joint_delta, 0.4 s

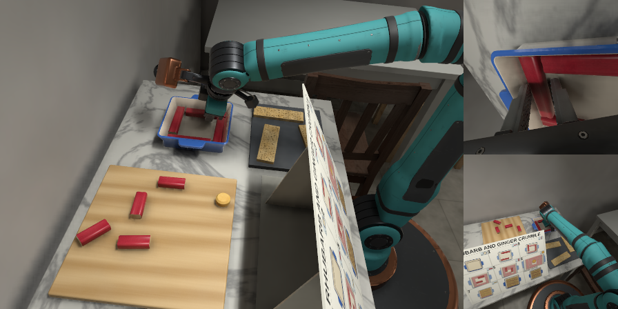R joints -3 -10 117 -28 62 8, 594 -66 34, 24 -40 -89, -5 91 -42, 27. Base. Camera 466 681 606, 5 -72 -69, -99 -15 7

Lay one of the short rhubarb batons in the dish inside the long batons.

R496489472518518462500 B500500500
